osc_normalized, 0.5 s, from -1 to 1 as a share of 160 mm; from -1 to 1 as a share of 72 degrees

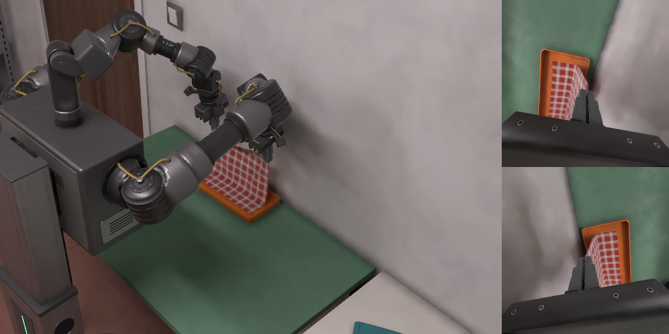R 650 -129 976, 20 0 -98, -98 1 -20, 2. L 653 113 971, 20 0 -98, 98 -1 20, 2. Base. Camera -597 -1141 2182, 60 52 -61, 68 -73 5

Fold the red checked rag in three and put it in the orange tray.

[-0.271, 0.000, -0.249, 0.000, 0.000, 0.000, 1.00, -0.273, 0.001, -0.249, 0.000, 0.000, 0.000, 1.00, 0.000, 0.000, 0.000]
